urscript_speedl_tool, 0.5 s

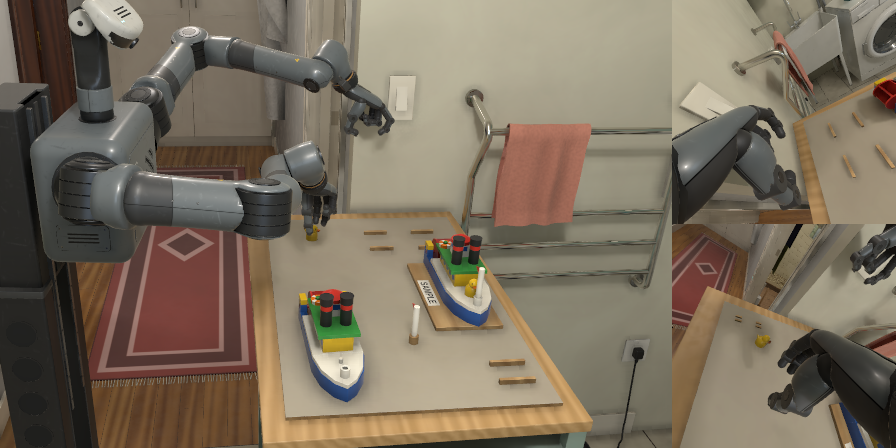R -20 728 1550, -1 100 0, 37 0 93, 40, tips 17 18 124, 26 75 125, 6 75 125, -13 40 67. L 103 579 1775, 0 100 1, -93 0 -37, 32, tips 17 -13 109, 27 -79 110, 6 -44 74, -13 -40 67. Base. Camera 1711, 2 42 91, 100 -4 0

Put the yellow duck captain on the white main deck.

speedl(in_tool([0.096, 0.194, 0.057, 0.00, 0.00, -0.05]), a=5) # right
rq_move(147) # right
set_thumb([0.000, 0.000, 0.000]) # right
set_index([0.000, 0.000, 0.000]) # right
set_middle([0.000, 0.000, 0.000]) # right
set_ring([0.000, 0.000, 0.000]) # right
speedl(in_tool([0.000, 0.000, 0.000, 0.00, 0.00, 0.00]), a=5) # left
rq_move(171) # left
set_thumb([0.000, 0.000, 0.000]) # left
set_index([0.000, 0.000, 0.000]) # left
set_middle([0.000, 0.000, 0.000]) # left
set_ring([0.000, 0.000, 0.000]) # left
set_base([0.000, 0.000, 0.000])
